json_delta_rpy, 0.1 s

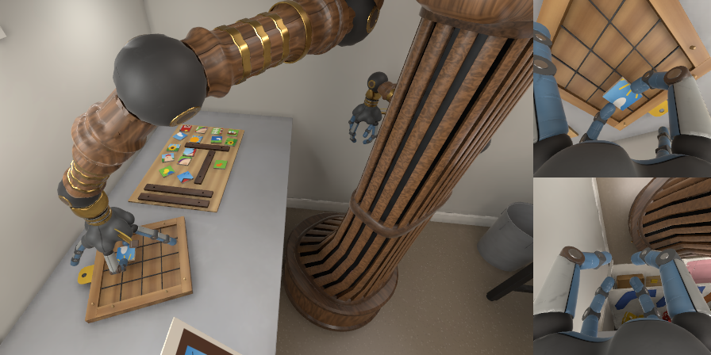R 264 -241 23, 0 0 -100, 1 100 0, 56, tips 0 -39 179, 36 0 179, 0 36 179, -36 0 179. L 203 868 60, 0 -1 -100, -94 33 0, 45, tips 0 33 163, 137 0 165, 0 -32 163, -136 0 166. Base. Camera -362 755 785, 59 -41 -70, -56 -83 2

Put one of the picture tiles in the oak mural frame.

{"right": {"grip": 0.27, "thumb": {"thumb_x": 0.0, "thumb_y": 1.7, "thumb_z": 0.1}}, "left": {"position": {"x": -7.6, "y": 16.2, "z": -5.0}, "rotation": {"roll": 0.1, "pitch": 0.2, "yaw": 0.9}, "grip": 0.21}}
